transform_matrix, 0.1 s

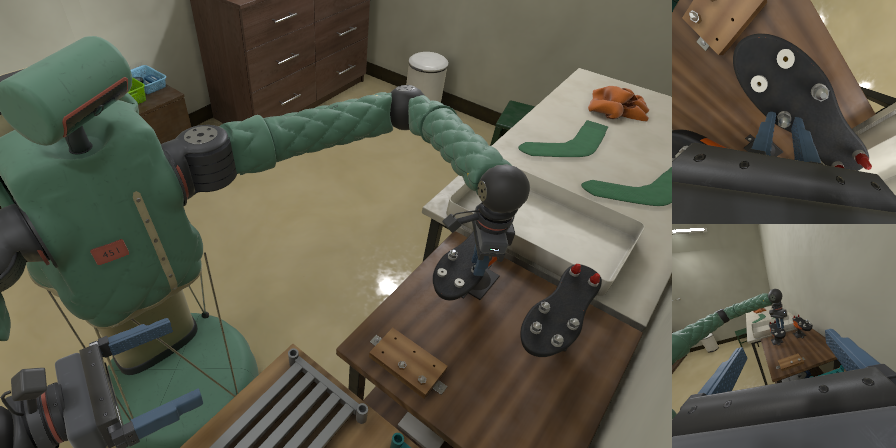R 621 -82 406, 17 98 -7, 98 -17 9, 110. L 677 533 171, 0 0 -100, -69 72 0, 24. Camera 969 -133 928, -54 48 -70, 66 75 1
right matrix: -0.072 0.982 0.173 0.621 0.086 -0.167 0.982 -0.082 0.994 0.085 -0.072 0.406; gripper: 0.110
left matrix: -0.725 -0.689 -0.001 0.677 -0.689 0.725 0.000 0.533 0.001 0.001 -1.000 0.171; gripper: 0.024

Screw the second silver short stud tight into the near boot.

right matrix: -0.073 0.982 0.173 0.621 0.085 -0.167 0.982 -0.082 0.994 0.086 -0.071 0.406
left matrix: -0.727 -0.686 -0.001 0.678 -0.686 0.727 -0.001 0.532 0.001 0.000 -1.000 0.181; gripper: 0.027
